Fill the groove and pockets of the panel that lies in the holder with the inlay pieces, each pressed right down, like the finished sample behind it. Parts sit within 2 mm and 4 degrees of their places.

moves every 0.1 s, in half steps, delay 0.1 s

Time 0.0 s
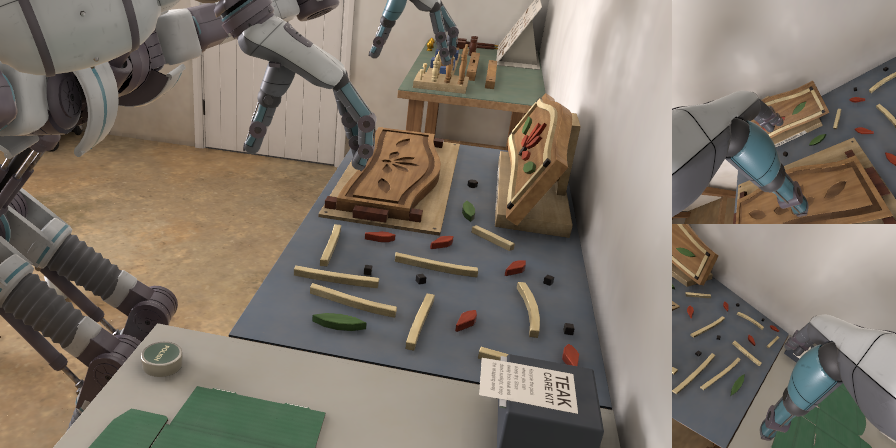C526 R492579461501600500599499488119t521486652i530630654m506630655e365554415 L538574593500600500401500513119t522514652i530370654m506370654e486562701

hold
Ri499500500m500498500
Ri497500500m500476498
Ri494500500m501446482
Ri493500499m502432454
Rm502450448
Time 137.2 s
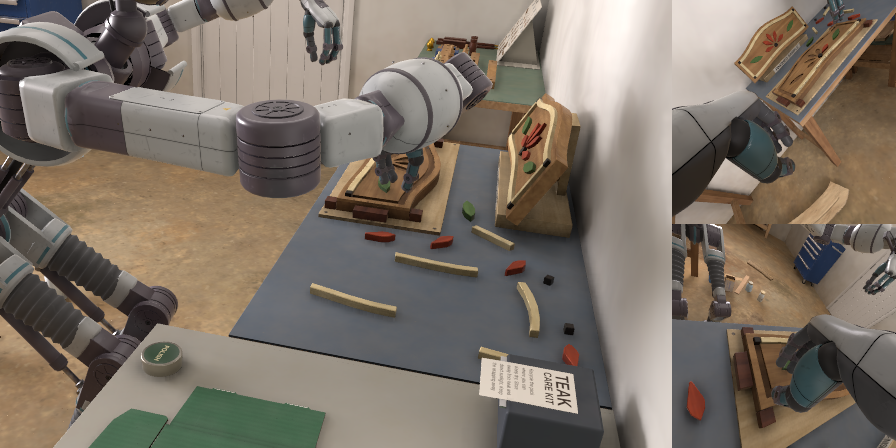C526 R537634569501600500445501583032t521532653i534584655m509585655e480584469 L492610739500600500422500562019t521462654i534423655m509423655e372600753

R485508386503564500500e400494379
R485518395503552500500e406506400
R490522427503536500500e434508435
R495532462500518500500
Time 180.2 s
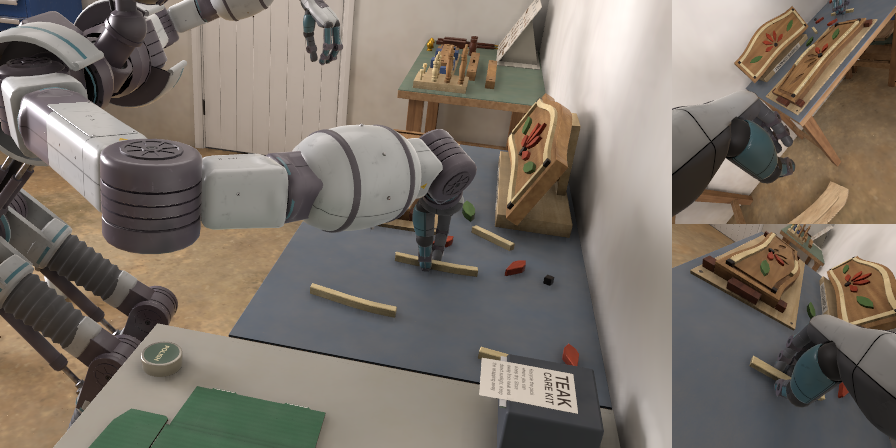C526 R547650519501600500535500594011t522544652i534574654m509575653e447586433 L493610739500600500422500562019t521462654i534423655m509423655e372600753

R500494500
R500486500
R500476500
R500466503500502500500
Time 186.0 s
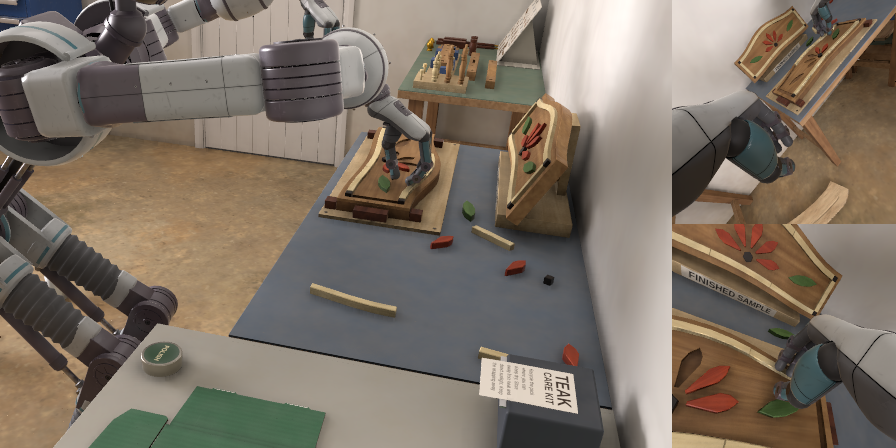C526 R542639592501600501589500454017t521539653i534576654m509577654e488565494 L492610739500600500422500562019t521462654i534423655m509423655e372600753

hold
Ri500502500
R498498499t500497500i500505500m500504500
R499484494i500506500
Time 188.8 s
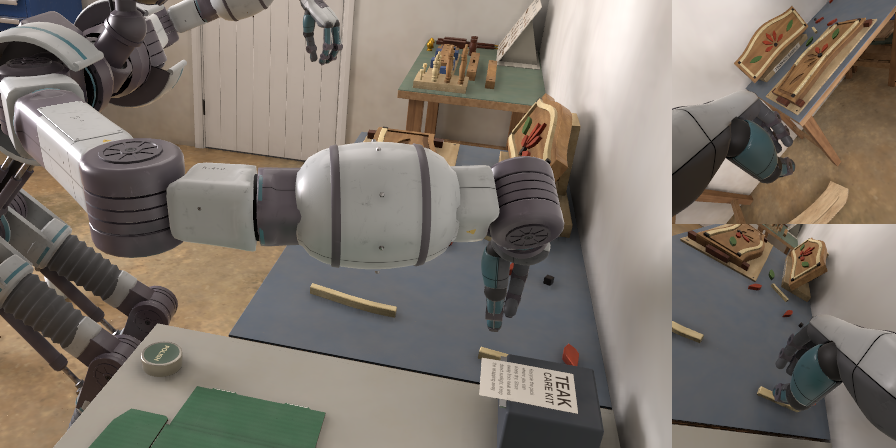C526 R564636451502600501543498590024t521536653i534581654m509581654e444585430 L492610739500600500422500562019t521462654i534423655m509423655e373601752

R505526481496494502500
R501514496
hold
hold
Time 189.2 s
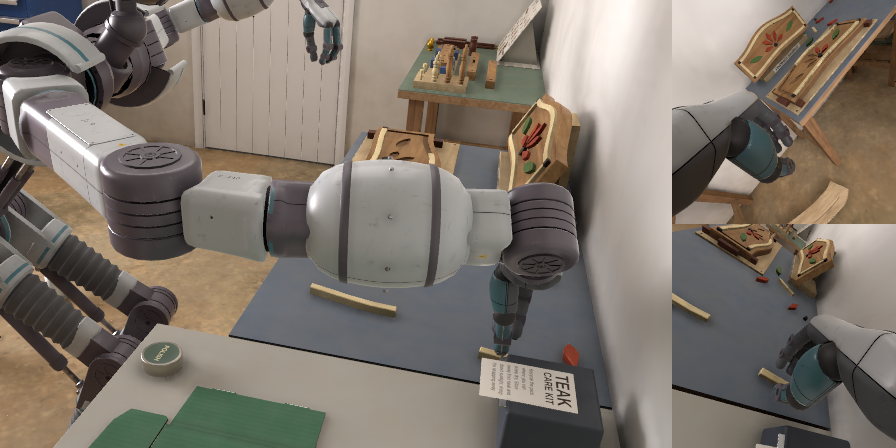C526 R564640446501600500539499592024t521536653i534581654m509581654e448587433 L493609739500600500422500562019t521462654i534423655m509423655e373601753

hold
R497514516
R494530529499502502500t500501500m500499500
R495538525t501500500i500501500m499500500
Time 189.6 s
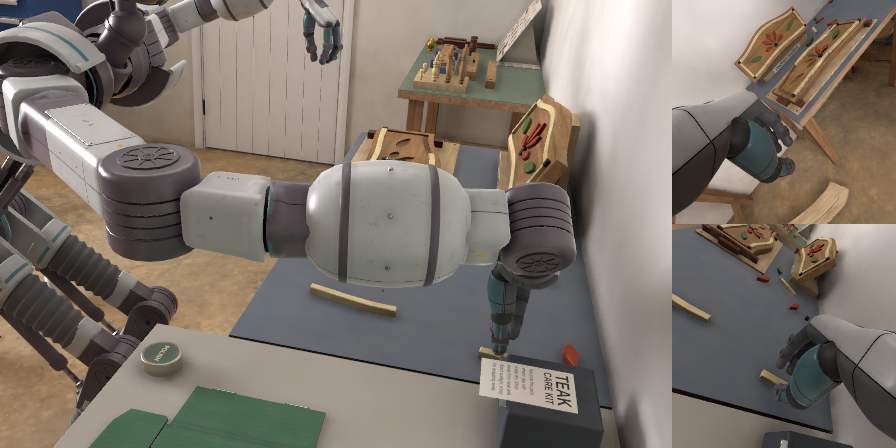C526 R564642449501600500539500592024t521536653i534581654m509581654e448588433 L492609739500600500422500562019t521462654i534423655m509423655e373601752

R498536512t501504500i500499500m500498500
R499532502t500501500i500498500
R500524500t500501500i500499500m500499500e500504500
R500514500t500504499i500498500m500498499
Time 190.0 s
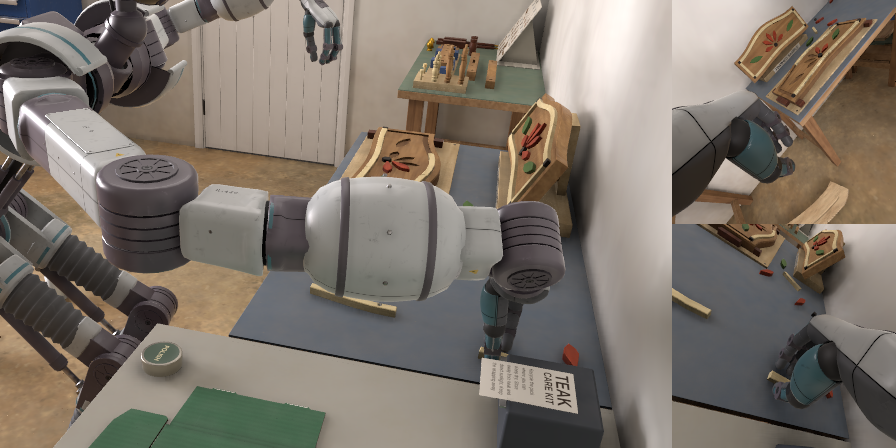C526 R563649451500600499540501592021t522538653i534580654m509579654e447591432 L493610739500600500422500562019t521462654i534423655m509423655e373601753

Rt500499500m500499500
Rt500502500i500499500
R500502500t500504499i500498499m500498499
Rt500505499m500498499
Rt500505499
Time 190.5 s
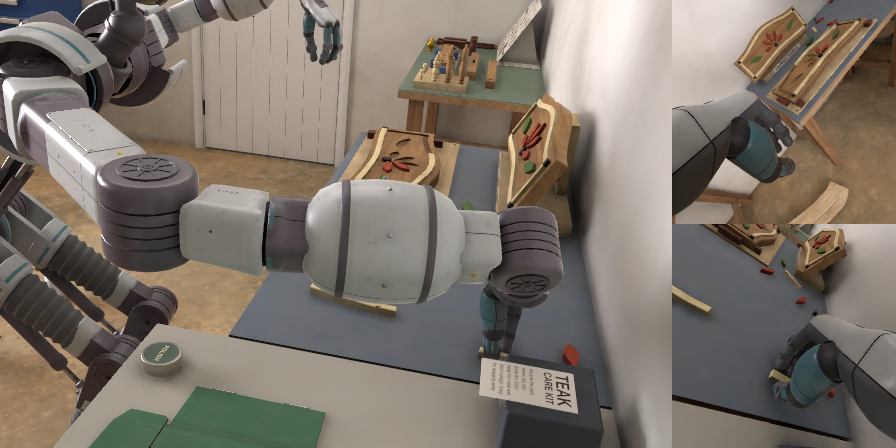C526 R563650451500600499540501592018t522540653i534578654m509578654e447591432 L492610739500600500422500562019t521462654i534423655m509423655e373601753

Rm500499500
hold
Rm500499500
Ri500499500
R500500500m500499500
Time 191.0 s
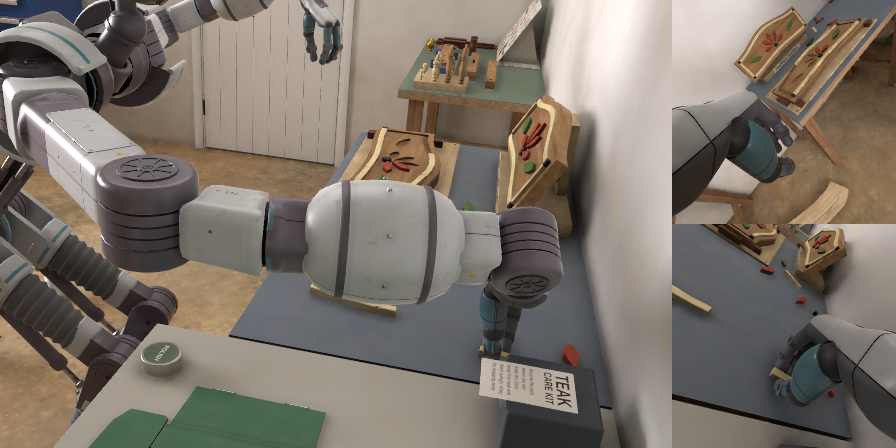C526 R563650451500600499540501592013t522543652i534577653m509576653e447591432 L492609739500600500422500562019t521462654i534423655m509423655e373601753

R500498500
Rm500499500
Rt500502500
hold
Rm500499500
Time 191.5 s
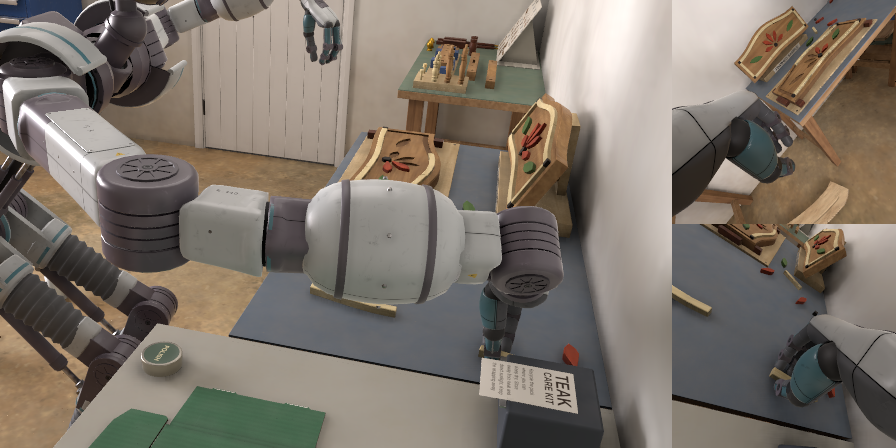C526 R563650451500600499540501592012t522543652i534576653m509576653e447591432 L492609739500600500422500562019t521462654i534423655m509423655e373601753

R500498500t500502499i499498500m500498500
R500494500
R500486500
R500476500t500503499
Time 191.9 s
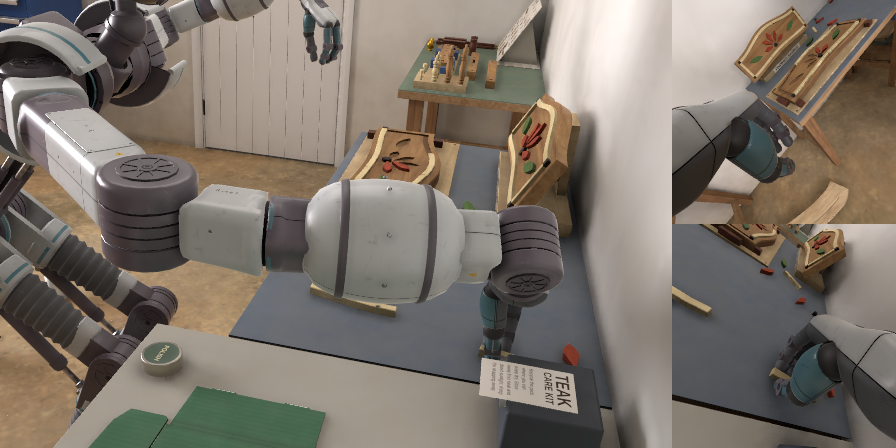C526 R563649451500600499540500592011t522544652i533576654m509575654e446591432 L493609739500600500422500562019t521462654i534423655m509423655e373601753

R499464502i500499500
R494442516t500503500
R486428535500498500500e486466491
R474444569499496502500m500498499e482472488
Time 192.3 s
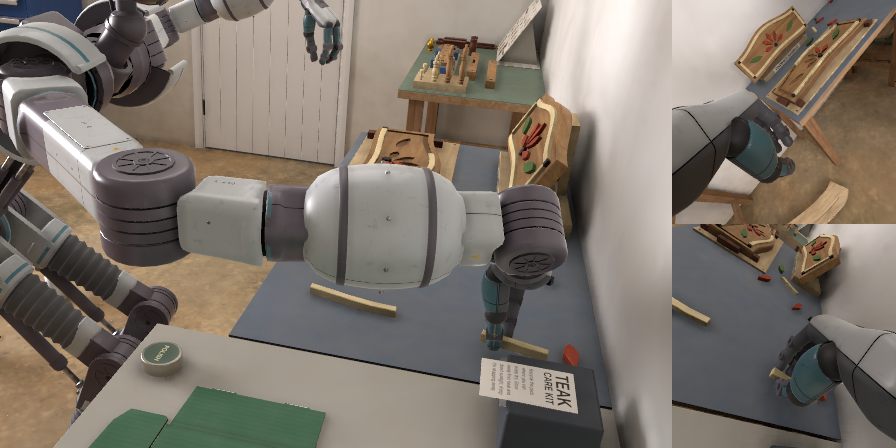C526 R563641453500600500540500592011t522544652i533576654m509575654e446588432 L493610738500600500422500562019t521462654i534423655m509423655e373601753

R463472602500496503500t500503499i500498500m500497499e479486485
R459494619502496504500e477494487
R459500619503496503500t500504499e485498490
R458502621503494503500i500498499e489502494
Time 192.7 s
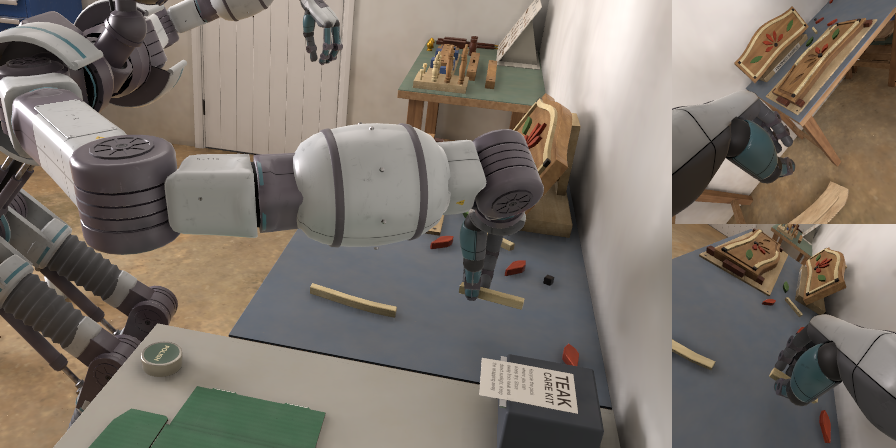C526 R556633472499600499537501593011t522544652i533575654m509574654e441584429 L492609739500600500422500562019t521462654i534423655m509423655e372600753

R456502619503494503500e498500499
R458500621503494503500e503496503
R458500621503494503500e512498507
R458502621503494503500e517496511 Le497496500
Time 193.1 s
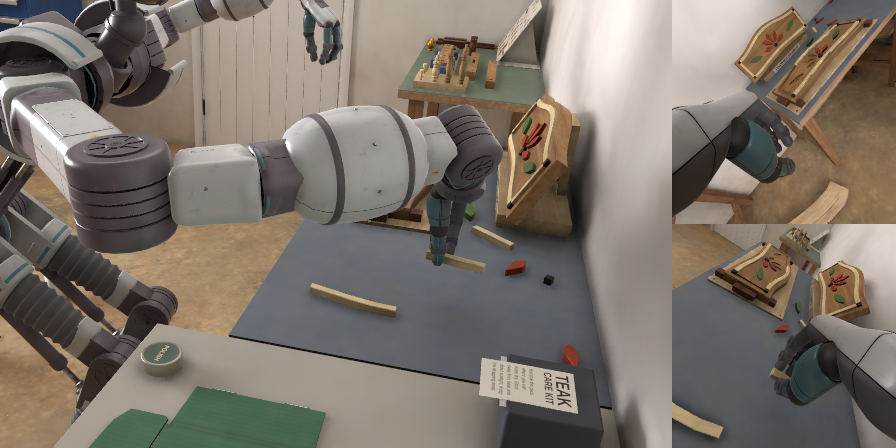C526 R547633498498600500533501594010t522544652i533575654m509574654e441583428 L493609739500600500422500562019t521462654i534423655m509423655e373601753

R458502621503494503500e521494515
R458500621505496504500e526492519
R458502621505496504500e531494523
R461500620503494503500e538492529
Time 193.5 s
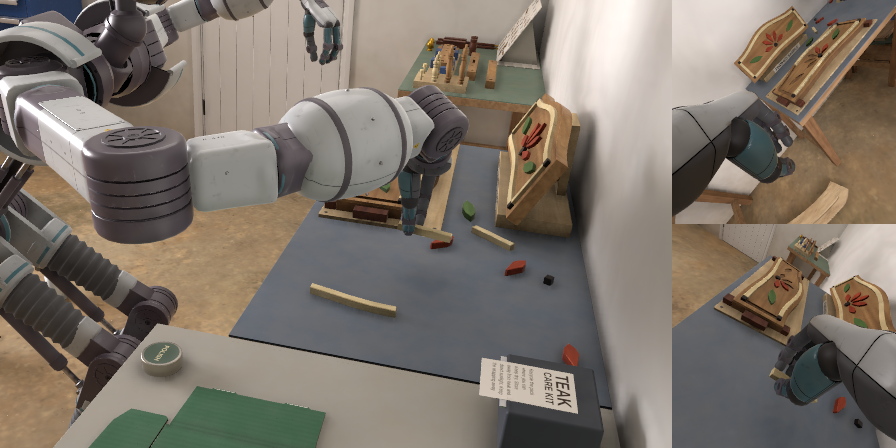C526 R537633525496600501530500595010t522544652i533575654m509574654e445581432 L493609739500600500422500562019t521462654i534423655m509423655e372600753

R459502619502494504500e541496531
R458502621502494504500e545492537
R459500619e545490540
R461500610503496500500e544490541
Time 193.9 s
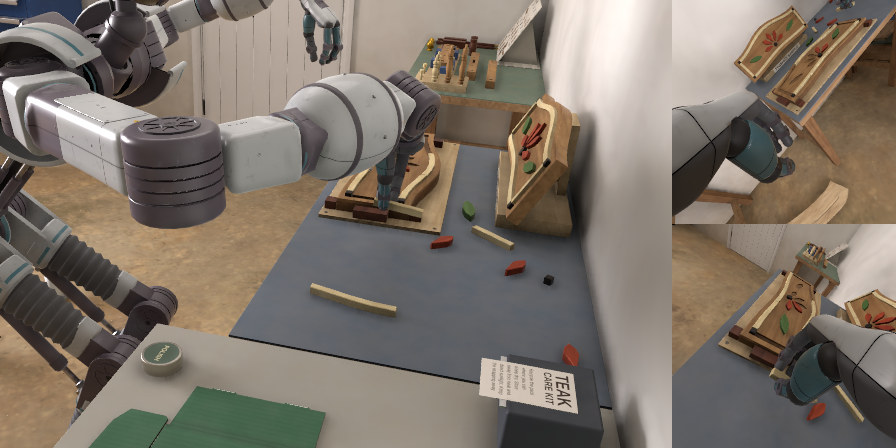C526 R528634551493600502526500597010t522544652i533575654m509574654e455579439 L493610739500600500422500562019t521462654i534423655m509423655e372600753

R464506597e541494541
R477510569502498501500e532494534
R487512538
R496510515
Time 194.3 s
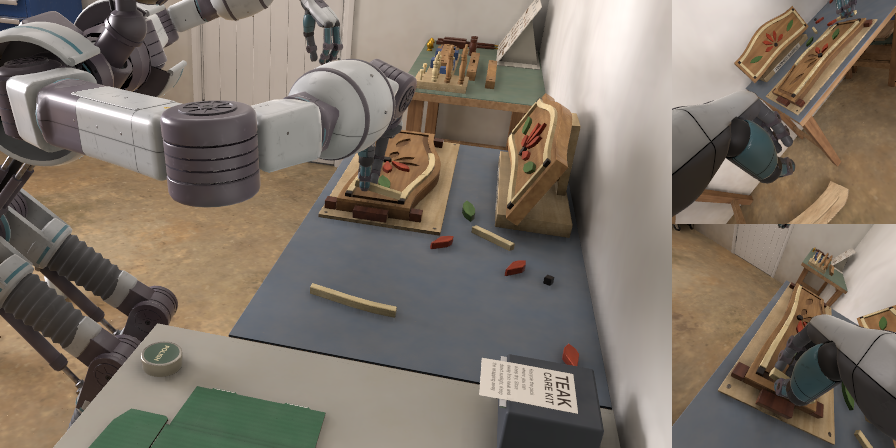C526 R520634572492600502523500597010t522544652i533575654m509574654e463577448 L492609739500600500422500562019t521462654i534423655m509423655e372600753

R499504504
hold
hold
R497502497503496497500
